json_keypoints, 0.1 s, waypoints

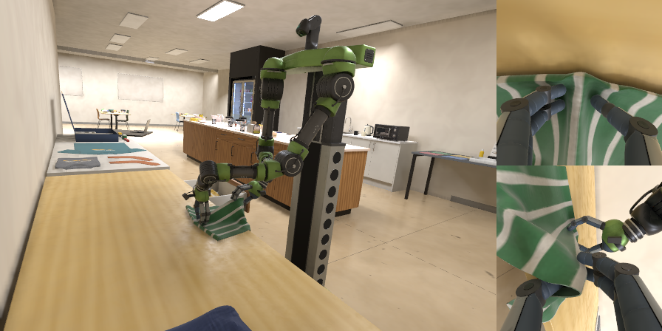R 412 9 888, 95 0 -31, 31 0 95, 0, tips 0 -5 141, 12 6 144, -12 7 144. L 581 10 818, 0 3 -100, -1 -100 -3, 33, tips 0 24 145, 12 -26 147, -12 -26 147. Base. Camera 1034 1042 1309, -54 -82 -21, -84 54 7
{"right": {"points": [298.2, 9.3, 925.2, 409.3, 9.1, 878.7, 415.4, 9.0, 897.8], "thumb": [0.0, -5.3, 141.5], "index": [11.5, 5.8, 144.0], "middle": [-11.5, 6.7, 144.3]}, "left": {"points": [581.1, 7.0, 937.8, 581.0, -16.3, 817.1, 581.3, 36.6, 818.5], "thumb": [0.0, 24.0, 144.7], "index": [11.5, -25.9, 146.7], "middle": [-11.5, -26.2, 146.7]}, "base": [0.0, 0.0, 0.000]}

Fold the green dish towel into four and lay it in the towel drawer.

{"right": {"points": [298.7, 9.6, 924.8, 409.7, 9.4, 878.1, 416.1, 9.3, 897.6], "thumb": [0.0, 11.5, 132.3], "index": [11.5, -8.9, 136.0], "middle": [-11.5, -9.0, 137.1]}, "left": {"points": [581.0, 6.9, 935.0, 580.9, -14.7, 814.5, 581.1, 33.9, 815.5], "thumb": [0.0, 21.8, 143.5], "index": [11.5, -21.2, 145.5], "middle": [-11.5, -20.4, 145.5]}, "base": [0.2, 0.0, 0.000]}
